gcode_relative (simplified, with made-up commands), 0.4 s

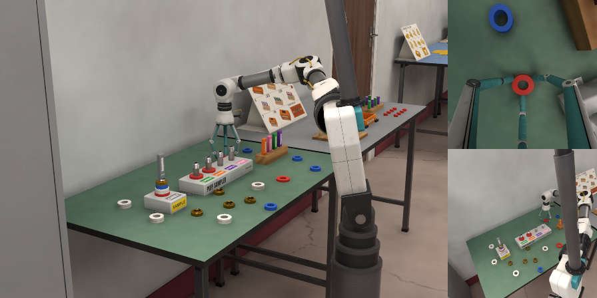R 506 -624 12, 0 0 -100, -10 99 0, 48, tips 0 -29 199, 27 16 199, -27 16 199. Base. Camera 182 1844 795, 13 -95 -29, -99 -13 -2

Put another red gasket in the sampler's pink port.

G91 G1 X0.6 Y-0.2 Z6.8 A0.0 B0.0 C0.0 S31.8
M100 (thumb) 0.0 5.1 -1.2
M100 (index) -5.7 -3.5 -1.6
M100 (middle) 5.6 -3.2 -1.7
